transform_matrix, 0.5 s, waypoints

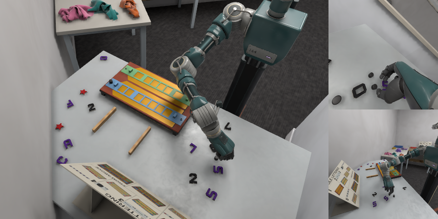R 579 58 25, 0 0 -100, 1 100 0, 28, tips 15 26 124, 23 68 125, 6 68 125, -10 40 66, -22 39 59. Base. Camera 1106 47 886, -54 -27 -79, -52 85 6
matrix: -1.000 0.010 0.001 0.579 0.010 1.000 -0.001 0.058 -0.001 -0.001 -1.000 0.025; gripper: 0.028; thumb: 0.015 0.026 0.124; index: 0.023 0.068 0.125; middle: 0.006 0.068 0.125; ring: -0.010 0.040 0.066; little: -0.022 0.039 0.059
base: 0.000 0.000 0.000

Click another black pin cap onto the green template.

matrix: -1.000 0.009 0.009 0.579 0.009 1.000 -0.004 0.057 -0.009 -0.004 -1.000 -0.018; middle: 0.006 0.069 0.125; ring: -0.010 0.040 0.065; little: -0.021 0.039 0.059
